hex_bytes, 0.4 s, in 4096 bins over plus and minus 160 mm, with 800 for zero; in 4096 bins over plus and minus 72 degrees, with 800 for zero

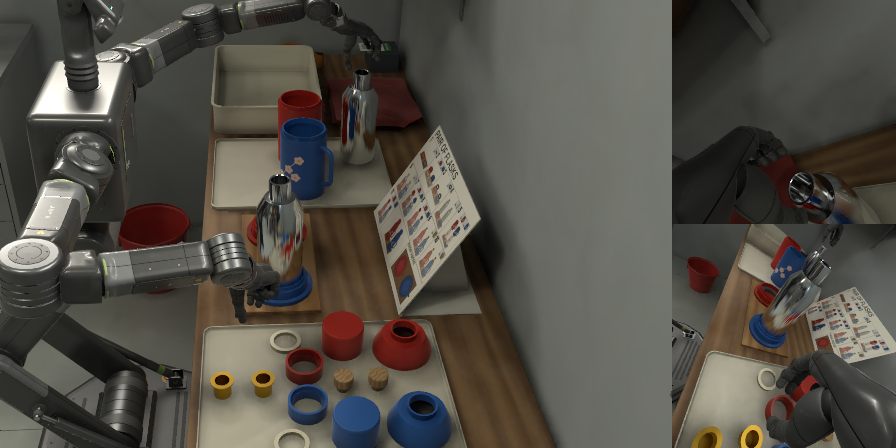R -125 989 1146, 0 100 0, 34 0 94, 36, tips 15 21 124, 23 72 125, 6 72 125, -10 40 66, -22 39 60. L 109 865 2057, 15 99 7, -89 17 -43, 70, tips 15 -4 125, 21 -90 126, 4 -89 126, -12 -90 122, -27 -90 109. Base. Camera 1181, 2 57 82, 100 -4 0

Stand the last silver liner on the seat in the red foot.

8047FD7FF8008008009FC80080080080080080080080080080080080080080080080E81D88480080080056F8017D18008018328007FF84D8007FF8428007F784F802800800800
